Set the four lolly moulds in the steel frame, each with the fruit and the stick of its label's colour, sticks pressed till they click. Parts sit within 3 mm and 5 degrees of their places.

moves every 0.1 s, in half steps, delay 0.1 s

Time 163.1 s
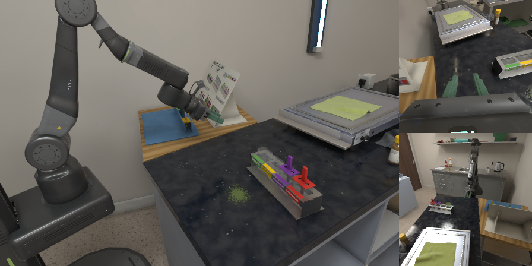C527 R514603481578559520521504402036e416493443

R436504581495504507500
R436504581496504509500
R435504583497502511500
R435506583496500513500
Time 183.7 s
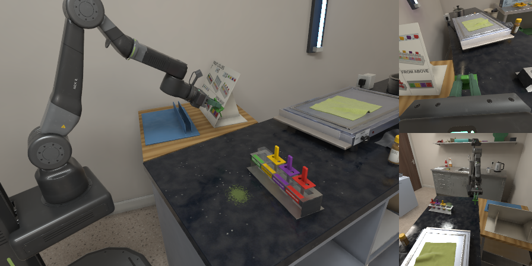C527 R517597502579552531533506406015e417496451

R551490417510486502500
R544492428505488506500
R534494439501490506500
R530494446498492505500
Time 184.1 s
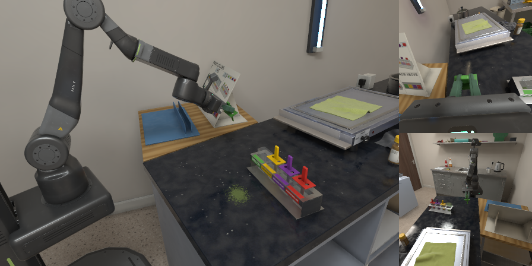C527 R528596485574552543543512411015e422496442

R535494437494494510500
R542494424490496514500
R548494414483500515500
R551496408477506516500
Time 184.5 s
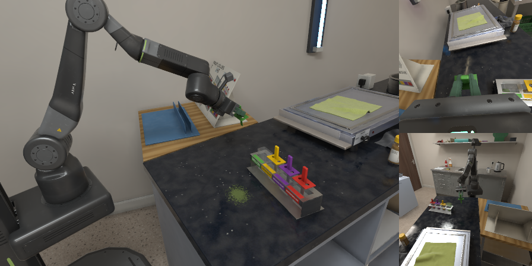C527 R537595470567561543546512412015e426497438

R551494408478510514500
R551494408481514507500
R545502418487514505500
R536512436492512502500
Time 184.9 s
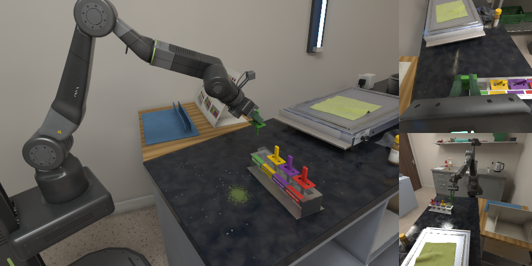C527 R549594449563573528538502408015e432501434

R525520458496508502500
R511522478496504502500
R502516490
R497506499500500500500
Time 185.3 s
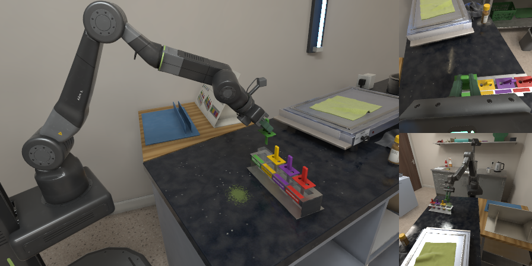C527 R554599441563575522534500406015e438505432

hold
hold
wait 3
R495496503
hold
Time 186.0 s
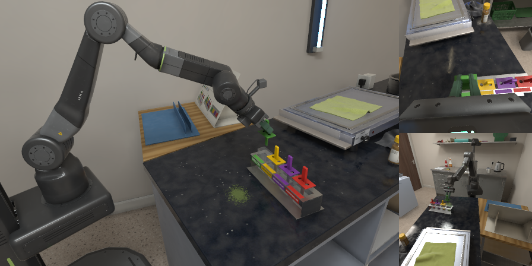C527 R554600441563575522534500406015e439505432

hold
hold
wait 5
R496528500
R495556498
